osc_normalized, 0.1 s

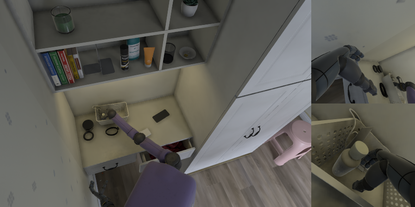R 753 -451 40, -2 2 -100, 66 -75 -3, 54, tips 17 5 106, 26 75 106, 7 75 106. L 488 70 165, 43 -90 -6, -85 -43 30, 83, tips 17 11 104, 26 -92 107, 7 -92 107. Camera 118 291 1688, 18 -53 -83, -89 -44 9

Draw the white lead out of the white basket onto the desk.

[0.001, 0.004, -0.014, 0.000, 0.000, 0.000, -0.33, 0.000, 0.000, 0.000, 0.000, 0.000, 0.000, 0.000, 0.000, 0.000, 0.000, 0.000, 0.000, 0.000, 0.000, 0.000, -1.00, 0.000, 0.000, 0.000, 0.000, 0.000, 0.000, 0.000, 0.000, 0.000]
